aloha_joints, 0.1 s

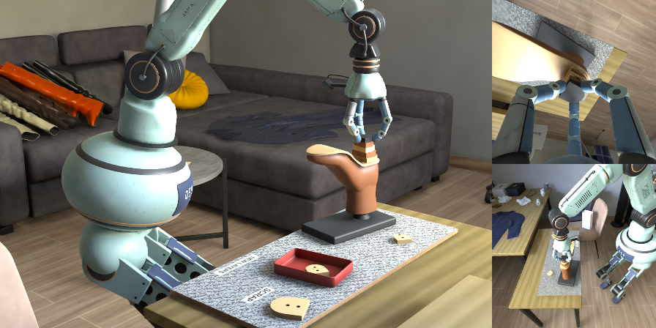R joints 11 20 95 2 54 -58, 481 -95 230, 0 -1 -100, 69 72 0, 28, tips 0 -22 145, 17 10 145, -21 13 145. Torso joints 150. Base. Camera 446 -1724 636, -14 95 -28, 99 14 -1
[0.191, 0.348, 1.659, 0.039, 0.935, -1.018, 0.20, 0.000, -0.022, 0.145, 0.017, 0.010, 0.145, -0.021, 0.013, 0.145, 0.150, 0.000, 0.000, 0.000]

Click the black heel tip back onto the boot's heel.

[0.193, 0.360, 1.662, 0.041, 0.931, -1.021, 0.09, 0.000, 0.003, 0.132, -0.013, -0.008, 0.124, 0.010, -0.006, 0.125, 0.149, 0.000, 0.000, 0.000]
